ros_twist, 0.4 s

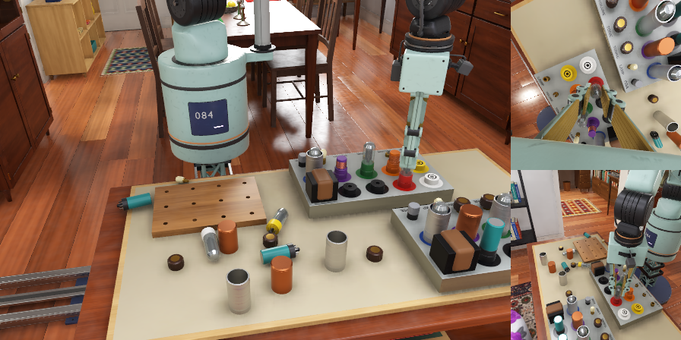R 666 419 134, 0 0 -100, 86 -50 0, 26. Base. Camera 1453 -40 617, -85 12 -52, 16 99 -3

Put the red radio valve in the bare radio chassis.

twist: {linear: {x: 0.001, y: 0.000, z: 0.005}, angular: {x: 0.00, y: 0.00, z: 0.00}}
gripper: {position: 0.017}
cmd_vel: {linear: {x: 0.000, y: 0.000}, angular: {z: 0.000}}
